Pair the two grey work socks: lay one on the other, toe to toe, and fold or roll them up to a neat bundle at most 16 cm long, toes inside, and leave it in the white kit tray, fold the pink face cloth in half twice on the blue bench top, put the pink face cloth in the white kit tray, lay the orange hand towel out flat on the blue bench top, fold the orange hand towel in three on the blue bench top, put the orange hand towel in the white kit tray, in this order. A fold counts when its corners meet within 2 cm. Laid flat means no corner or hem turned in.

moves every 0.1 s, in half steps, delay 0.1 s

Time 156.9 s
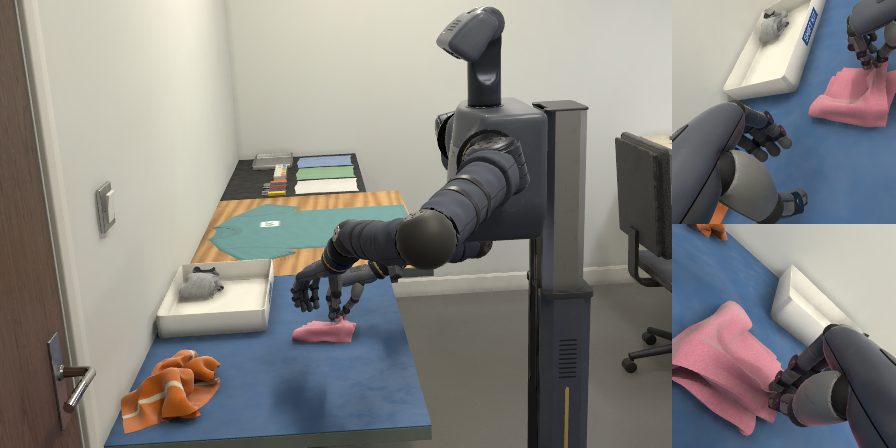C515 R491679708466594505406466501000t514538625i520551626m504549626r487547622l472549609e583656766 L484655652493599508563511423044t515482624i521424626m504424625r488423622l472421609e530591556

Rt501506497i501500499m500505499r500508500l499507501
Rt501493499i500512500m500514500r500519502l499517501
Rt500488500i500515500m500512500r500518500l500519500
Rt500485500i499516499m500514499l501513499
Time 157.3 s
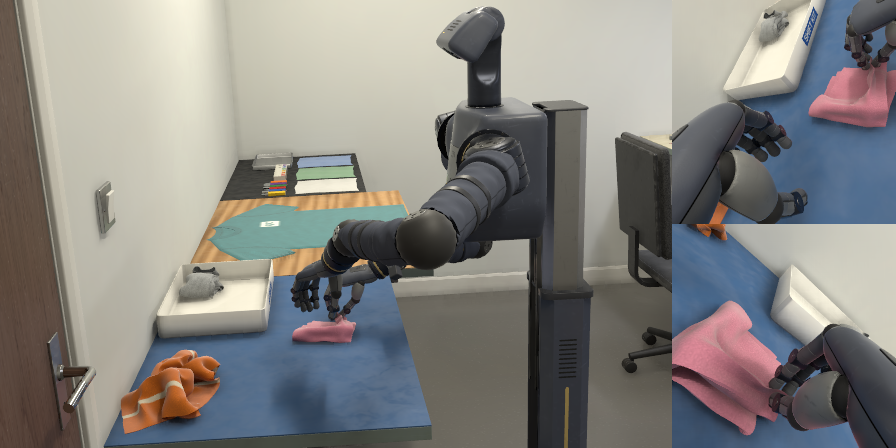C515 R491679708466594505406466501011t515534624i521560626m504560626r487563623l471564610e583656766 L484655652493599508563511423044t515482624i521424625m504424625r488423622l472421609e530591556

Rt500492500i500508499m500507499r500505499l501506499
Ri500503500
hold
hold
Ri500499500
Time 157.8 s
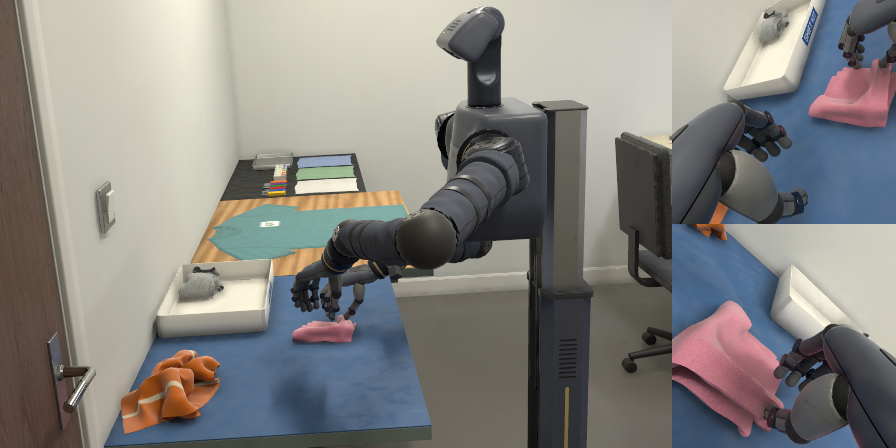C515 R491679708466594505406466501026t515526624i521567626m504567625r487567622l472569609e583656766 L484655652493599508563511423044t515482624i521424625m504424625r488423622l472421609e530591556

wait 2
R499482502500498493500
R498466503498494487500
R491462507500488484500
R488468509500480484500
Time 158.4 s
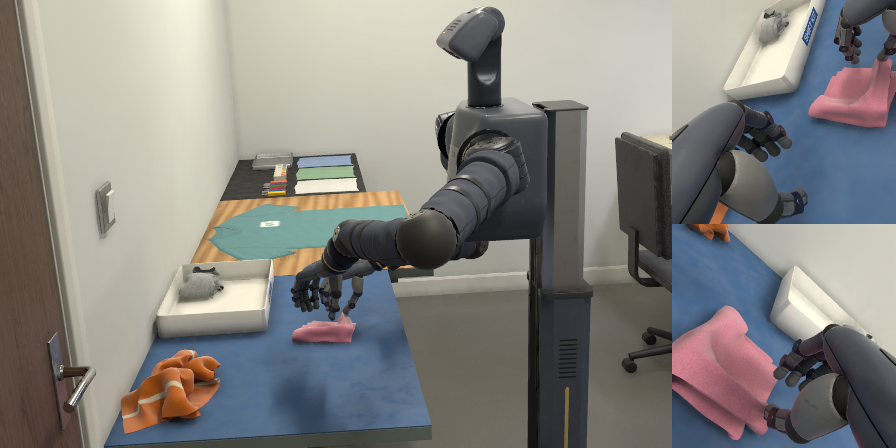C515 R491674708474596503404474496026t515526624i521567625m504567625r487567622l472569609e578657767 L484655652493599508563511423044t515482624i521424626m504424625r488423622l472421609e530591556

R483478513499474486500
R482486515501468487500
R479490516503466488500
R478492515502466489500e447464559
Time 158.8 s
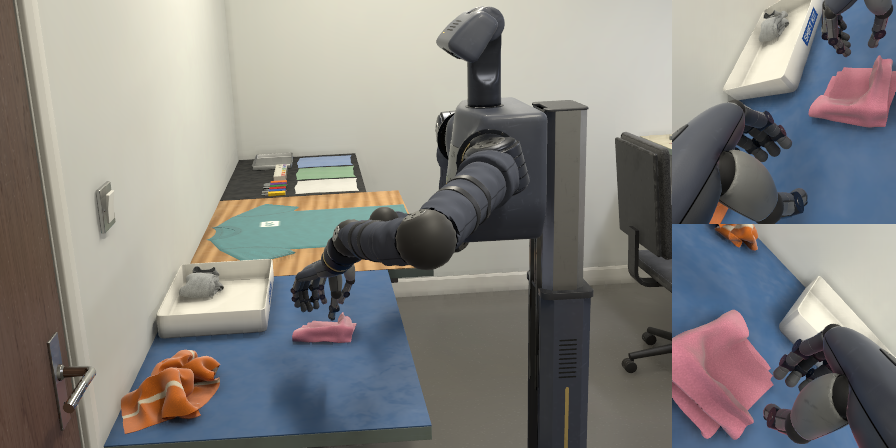C515 R487670711483599500405484474026t515526624i521567625m504567625r487567622l472569609e567653777 L484655652493599508563511423044t515482624i521424626m504424625r488423622l472421609e530591556

R478494515500466488500
R478494515500466488500
R476496509502466489500
R475500504502466489500
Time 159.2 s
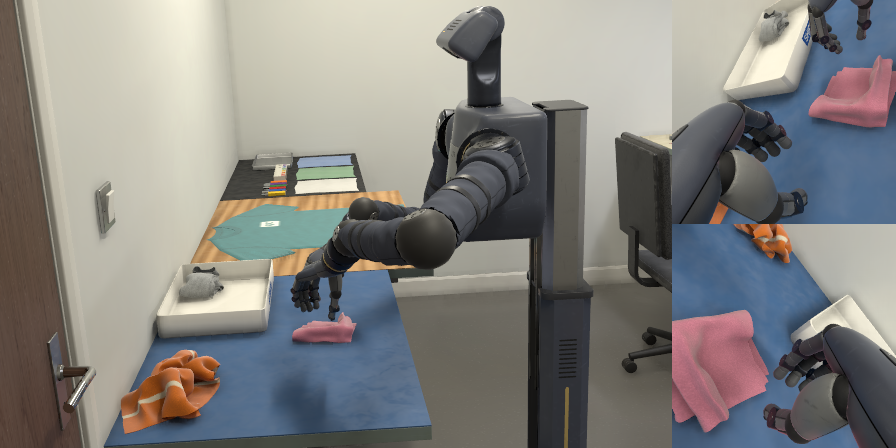C515 R483669714492600498414492450026t515526624i521567625m504567625r487567622l472569609e556644787 L484655652493599508563511423044t515482624i521424626m504424625r488423622l472421609e530591556

R474506497503466490500
R474508494505468491500
R476508493504474493500
R483506493502482497500
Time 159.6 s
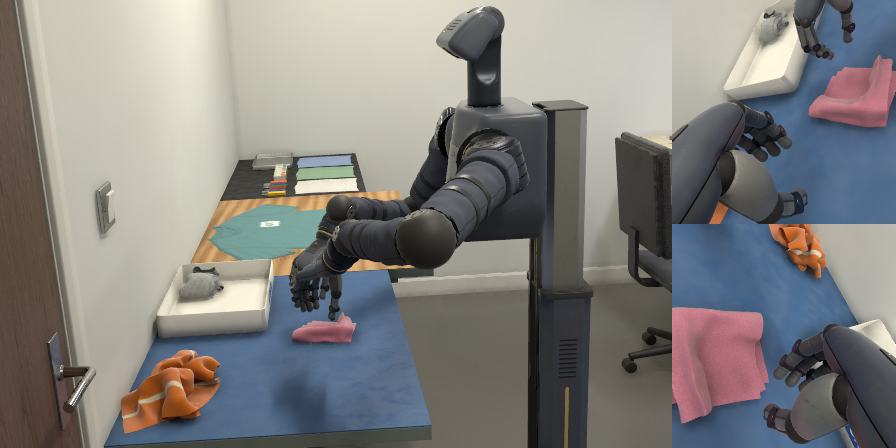C515 R477671713499600500428500431026t515526624i521567625m504567625r487567622l472569609e545640789 L484655652493599508563511423044t515482624i521424626m504424625r488423622l472421609e530591556

R491504495501490498500
hold
hold
R497506494499496502500t500496500i500505500m500505500r500505500l500505500
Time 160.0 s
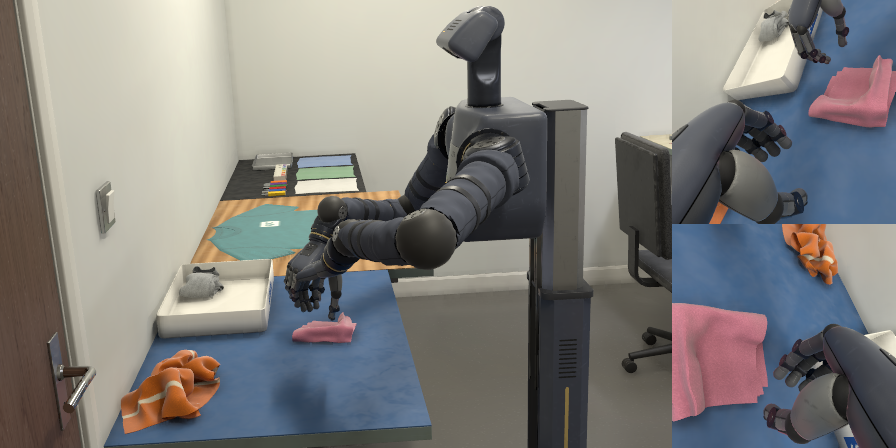C515 R476671712500600501431501428026t515526624i521567625m504567625r487567622l472569609e544640788 L484655652493599508563511423044t515482624i521424626m504424625r488423622l472421609e530591556

R494512487500492504500t500494500i500506500m500506500r500507500l500507500
R491514483499492506500
R491514483499492506500
R491514483500490504500
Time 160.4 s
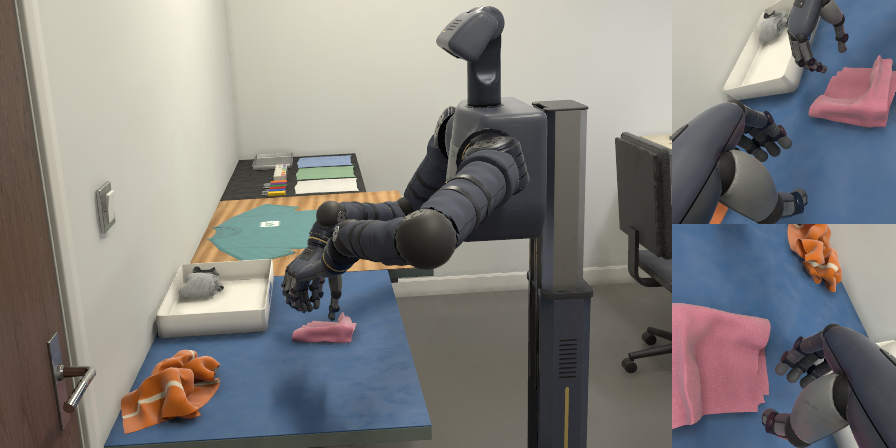C515 R474674709496600500436498423038t515521624i521573625m504573625r487574622l472576609e543641786 L484655652493599508563511423044t515482624i521424625m504424625r488423622l472421609e530591556

R492514486500492504500
R493514491500496504500
R498514496501498503500
R501512498
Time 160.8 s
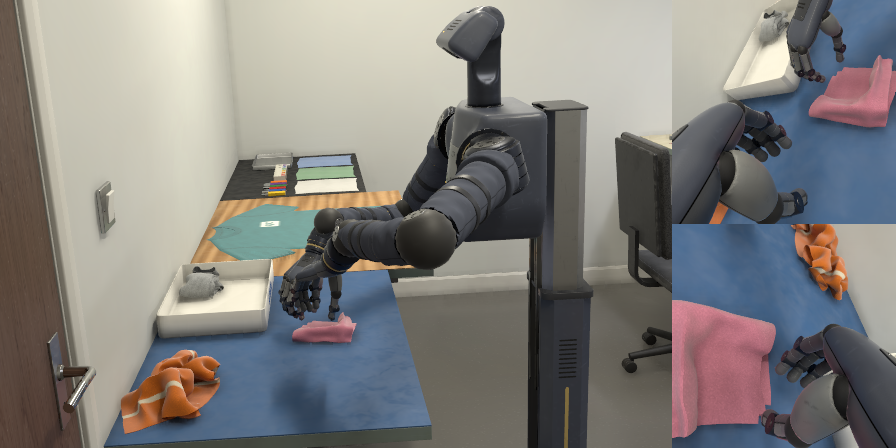C515 R473677707493600500439496421038t515520624i521573625m504573625r487574622l472576609e542642785 L484655652493599508563511423044t515482624i521424626m504424625r488423622l472421609e530591556

R501512498
R500512500
R500510500
R500506500
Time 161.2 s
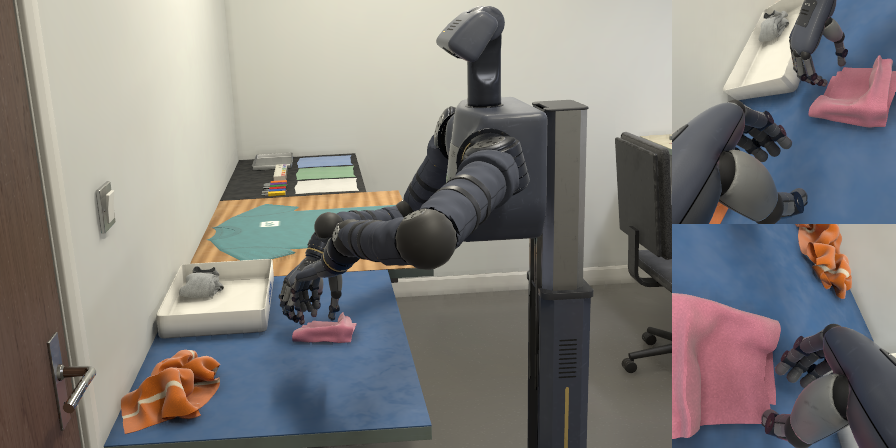C515 R473680707493600500439496421038t515520624i521573625m504573625r487574622l472576609e543642784 L484655652493599508563511423044t515482624i521424626m504424625r488423622l472421609e530591556

hold
hold
R502506501
R502512501
R502516501501498498500
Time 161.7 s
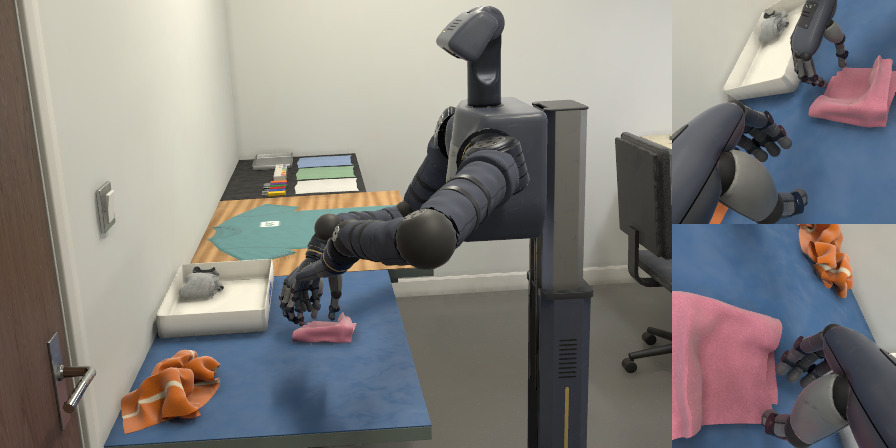C515 R473681707493600500439496421038t515520624i521573625m504573625r487574622l472576609e544643784 L484655652493599508563511423044t515482624i521424625m504424625r488423622l472421609e530591556

R499514502
R499508502
hold
hold
hold
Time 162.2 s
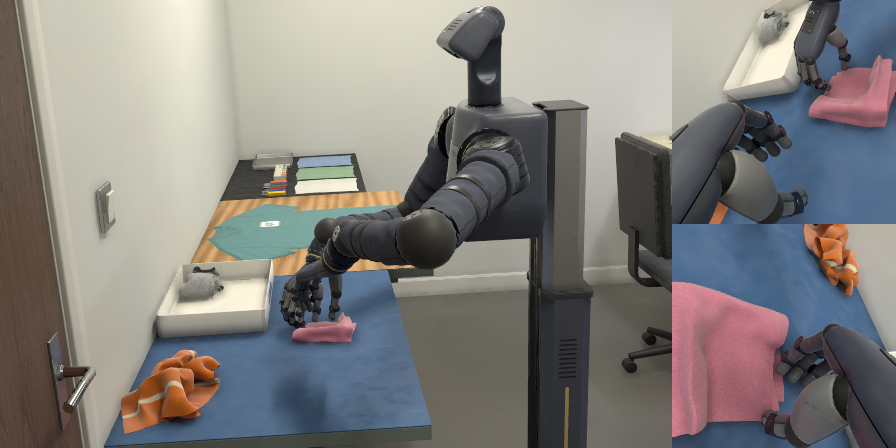C515 R473683707494600501440497420038t515520624i521573625m504573625r487574622l472576609e543643784 L484655652493599508563511423044t515482624i521424625m504424625r488423622l472421609e530591556

R500502500
hold
R500500500
hold
Rt500499501
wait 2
Rt500502500i500499500r500494500l501494500
R498502499500496500500t500507498i500496499m500499500r500493500l501493500
R498500499500494500500t500504500i500496500m500497501r500497500l500497500
R497500498499492502500t500505499i500498500m500499500r500498500l500498500
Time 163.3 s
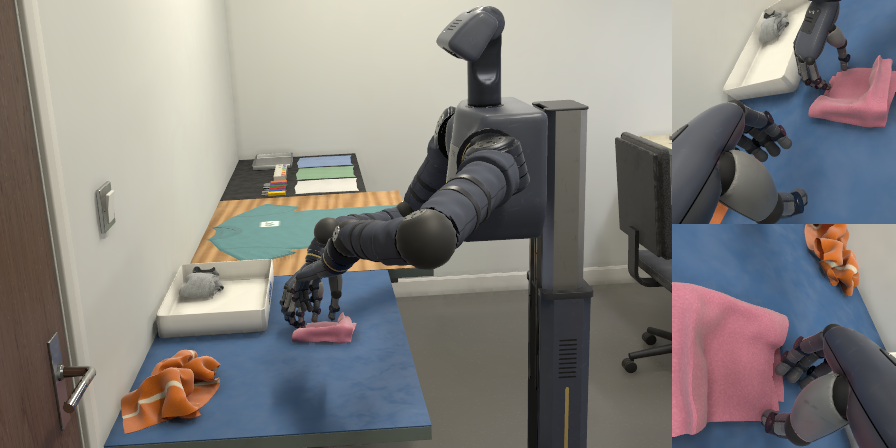C515 R473683707494600501441497419033t515524624i521571625m504573625r487569622l473571609e543642784 L484655652493599508563511423044t515482624i521424626m504424625r488423622l472421609e530591556

R495500497499490502500t501509498i500496499m500498499r500499500l500499500
R494500499500490500500t500502500i500499500m500499500r500497500l500497500
R497500498498492499500t500498500m500500501r500499500l500499500
R497500498500492500500t500500501i500499500m500499500r500497500l500497500
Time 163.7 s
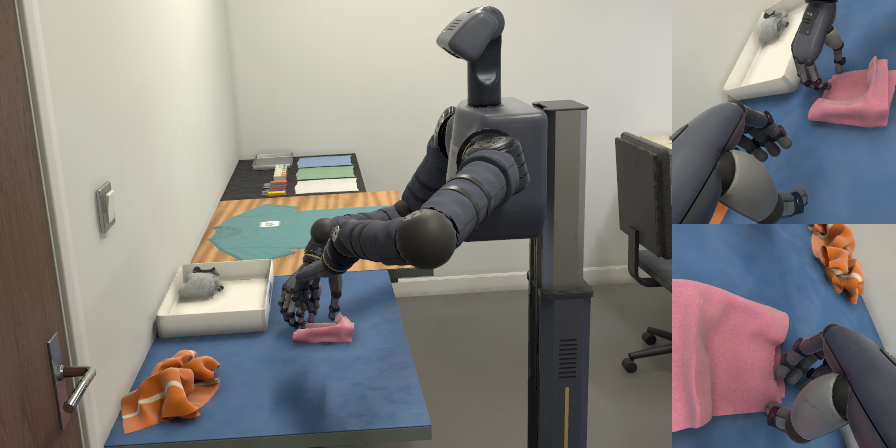C515 R472683706494600500447496415025t516529623i521568625m504571625r487567622l472569609e541641785 L484655652493599508563511423044t515482624i521424625m504424625r488423622l472421609e530591556

Rt500506499i500496499m500497499
Rt500505499i500497499m500498499
Rt500502500i500499500r500498500l500498500
Rt500498501l500498500
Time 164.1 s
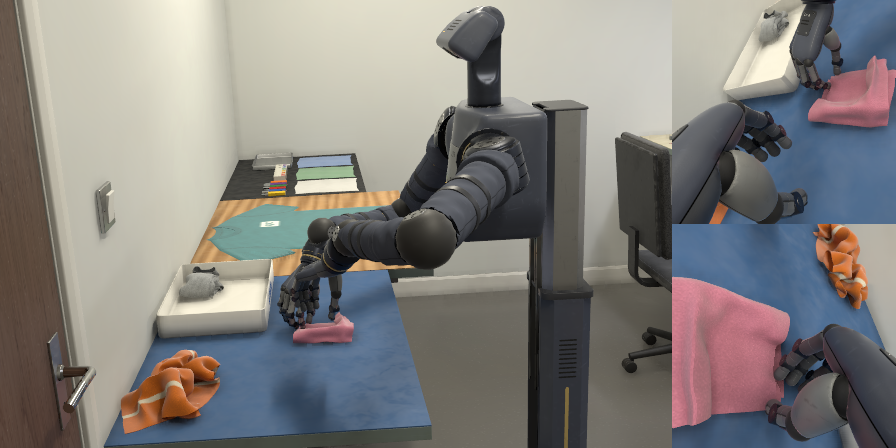C515 R471683706494600500449497414021t515532623i521566624m504569625r487564622l472566609e540641784 L484655652493599508563511423044t515482624i521424625m504424625r488423622l472421609e530591556

Rt500497501
Rr500499500
R500502500m500499500l500499500
R500494500t500499500
R500480500498500499500t500497501i500502501m500500501r500503500l500503500
R501468503497500498500t500494501i500504501m500502501r500507500l500507500
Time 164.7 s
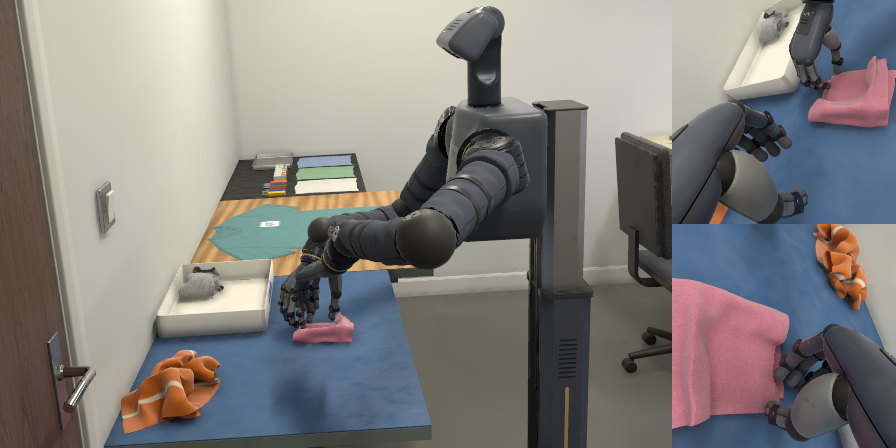C515 R471681706494600499449496414024t515529624i521566625m504568625r487563622l472565609e540641785 L484655652493599508563511423044t515482624i521424626m504424625r488423622l472421609e530591556

R503462506499502495500t500494500i500504500r500508500l500508500
R507464511500506493500i500503500m500502500l500506500
R508468514501508494500
R506474513501508494500t500499500
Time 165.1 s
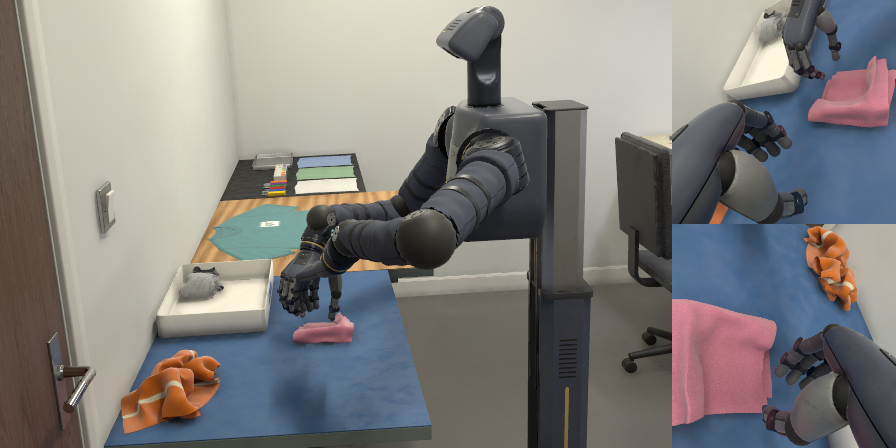C515 R473673708498600499446498416032t515523624i521570625m504571625r487571622l472573609e539638787 L484655652493599508563511423044t515482624i521424626m504424625r488423622l472421609e530591556

hold
R501498503
hold
hold
R498516492502506501500
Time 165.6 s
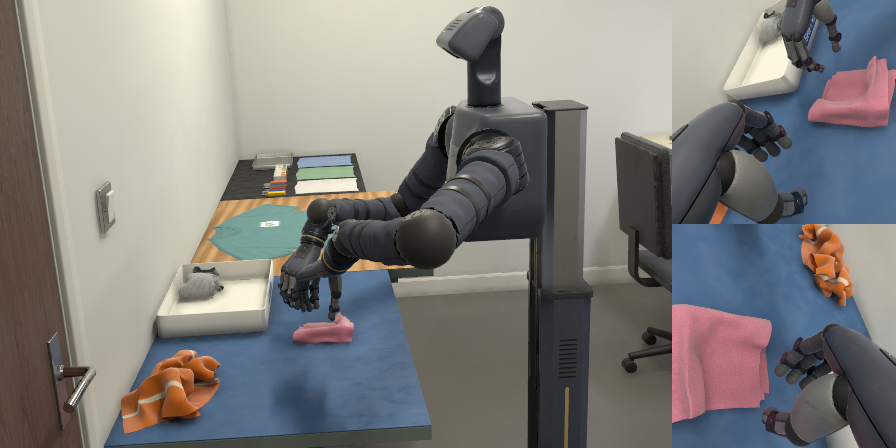C515 R473672709500600499444499417033t515523624i521571625m504571625r487571622l472573609e538638788 L484655652493599508563511423044t515482624i521424625m504424625r488423622l472421609e530591556

R495532485505512503500
R494538483505512503500
R493534484502512504500
R496532491
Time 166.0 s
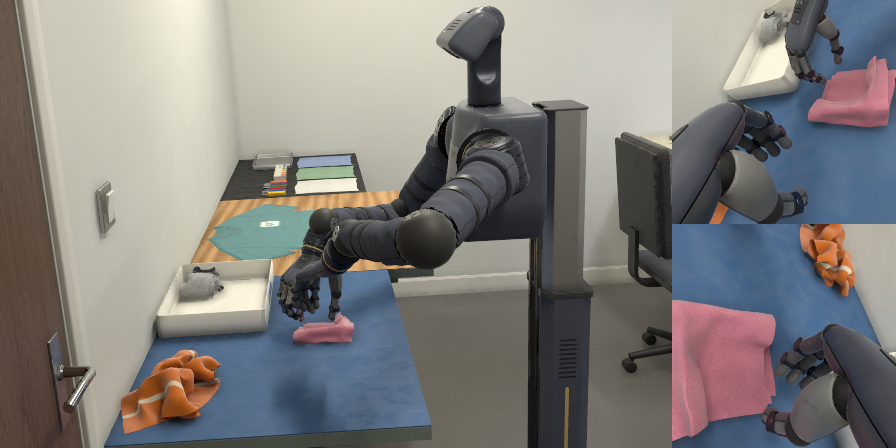C515 R472678706498600502438500421033t515523624i521571625m504571625r487571622l472573609e539641784 L484655652493599508563511423044t515482624i521424625m504424625r488423622l472421609e530591556

R499528497502502501500
R500514500
hold
hold
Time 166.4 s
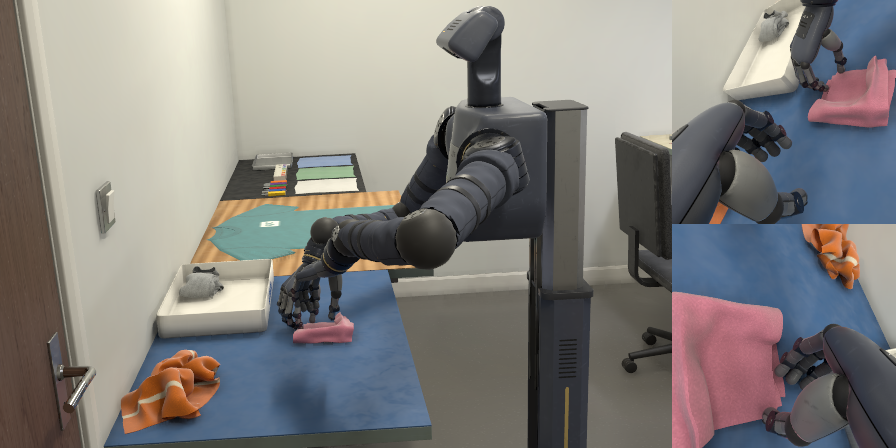C515 R471683706497600503437500423033t515523624i521571625m504571625r487571622l472573609e540643782 L484655652493599508563511423044t515482624i521424626m504424625r488423622l472421609e530591556

hold
R500500500
R500504500
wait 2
R500504500
hold
R502506501
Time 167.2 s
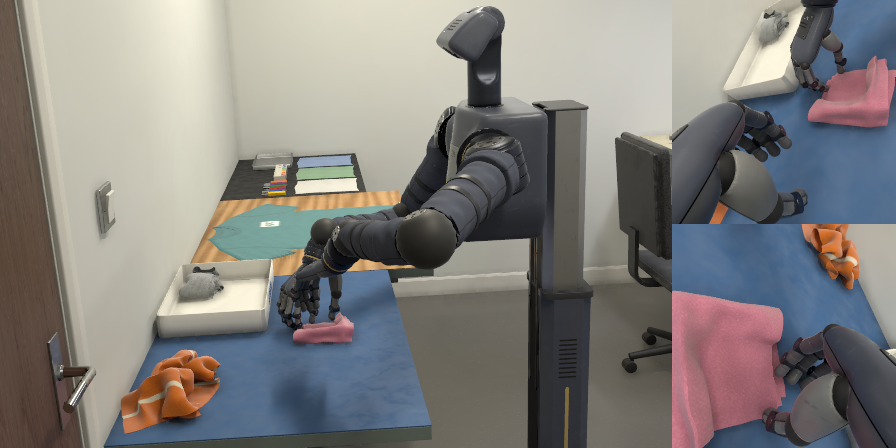C515 R471683706497600502437500423033t515523624i521570625m504571625r487571622l472573609e540643782 L484655652493599508563511423044t515482624i521424625m504424625r488423622l472421609e530591556

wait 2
R501506503500504500500t500505500i500496500m500495500r500495500l500495500
R502506504500510500500
R501506505501514498500i500495500
R501506505501516498500t501504500i500498500m500499500r500495500l500495500
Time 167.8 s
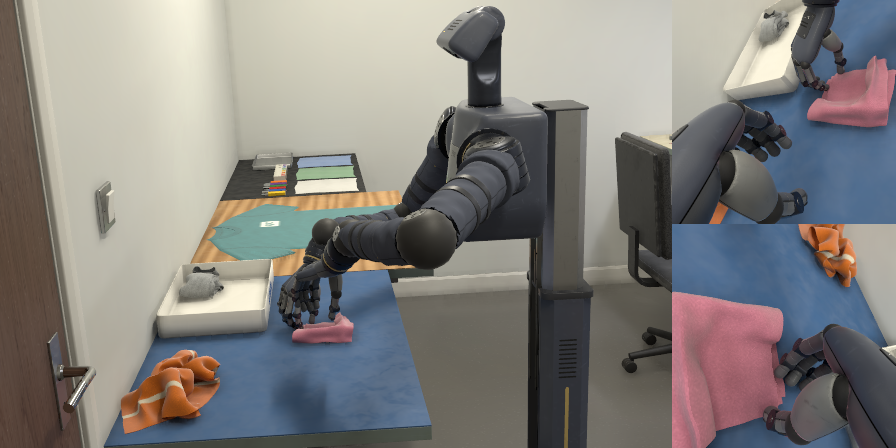C515 R472683706497600502433500426026t515526624i521567625m504567625r487567622l472569609e542644782 L484655652493599508563511423044t515482624i521424626m504424625r488423622l472421609e530591556

R502506508501516498500t501510498i500495499m500498499r500495500l500495500
R502508508500516500500t502516496i500492498m500496499r500495500l500495500
R501508505500514500500t501515496i500492498m500495499
Rt501508498r500497500l500498500
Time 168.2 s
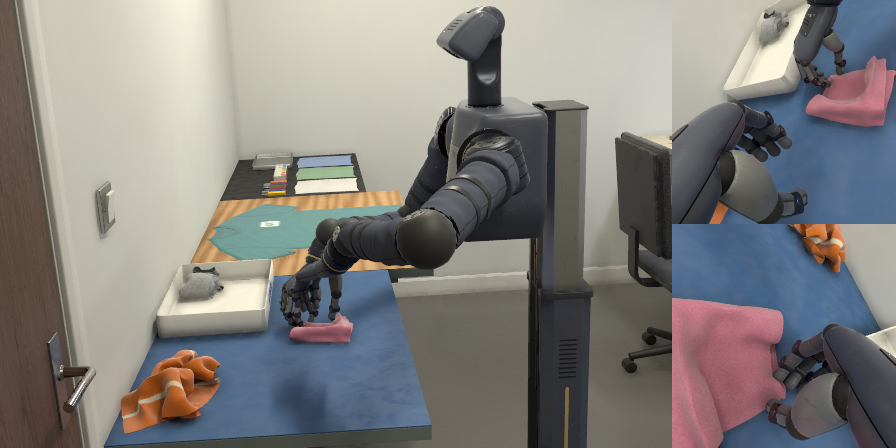C515 R472684707497600502425499434010t516537622i521561624m504563624r487562622l472564609e545646781 L484655652493599508563511423044t515482624i521424625m504424625r488423622l472421609e530591556

Rt500500501i500499500l500497500
Rt500497501i500500501r500497500
Rt500496501l500497500
Rt500496501r500498500
Rt500496502i500501501m500500501
